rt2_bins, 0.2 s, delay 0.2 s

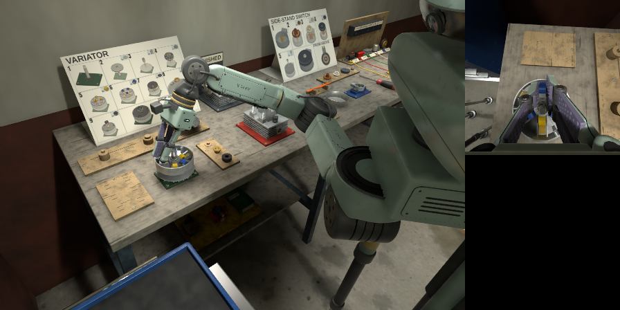R 702 -197 940, 32 39 -87, 77 -63 0, 13. Base. Camera 405 413 1449, 13 -78 -62, -98 -18 2

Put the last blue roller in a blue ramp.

0 128 128 125 128 128 128 238 128 128 128
